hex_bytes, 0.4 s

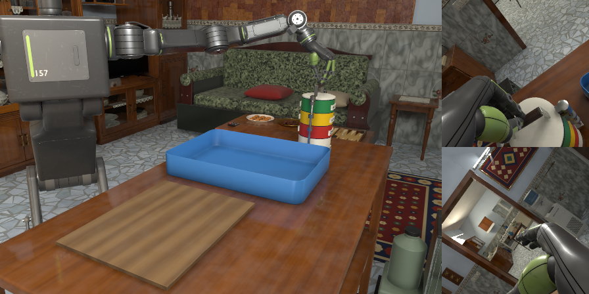R -471 73 715, 96 -14 24, 23 -7 -97, 96, tips 15 -12 123, 21 106 124, 4 106 125, -13 107 122, -28 104 102. L 352 196 1346, 1 100 -1, -87 1 50, 0, tips 14 -45 123, 21 -51 125, 4 -50 123, -13 -51 122, -28 -53 109. Base. Camera 459, 1 32 95, 100 -2 0

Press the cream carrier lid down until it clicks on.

7FC80580F8008008000008008008008008008008008008008008008008008008007FB7FB77880D805804FFF7DD8818618027C08327F87CF816800832800800834800800800800
